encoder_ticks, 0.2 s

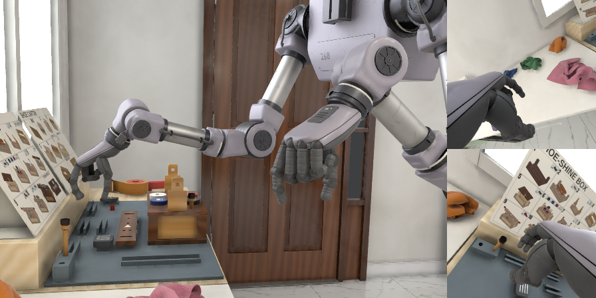R joints 23 -4 81 -21 -71 28, 604 -284 188, -1 0 -100, 90 -44 -1, 46, tips 15 17 124, 23 78 125, 5 78 125, -11 40 66, -27 38 59. L joints -8 15 143 11 -96 12, 380 300 294, 0 0 -100, -100 0 0, 38, tips 15 -10 124, 24 -82 125, 5 -44 74, -11 -40 66, -27 -38 59. Torso joints 584. Base. Camera 770 857 438, -41 -90 -12, -91 41 2
2310,1999,2964,1809,1240,2361,46,15,17,124,23,78,125,5,78,125,-11,40,66,-27,38,59,1956,2221,3669,2169,955,2184,38,15,-10,124,24,-82,125,5,-44,74,-11,-40,66,-27,-38,59,584,0,0,2048

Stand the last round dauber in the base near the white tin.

2381,2004,2832,1855,1322,2306,46,15,17,124,23,77,125,5,77,125,-11,40,66,-27,38,59,1956,2222,3670,2171,955,2185,38,14,-10,124,24,-82,125,5,-44,74,-12,-40,65,-27,-38,59,584,0,0,2048
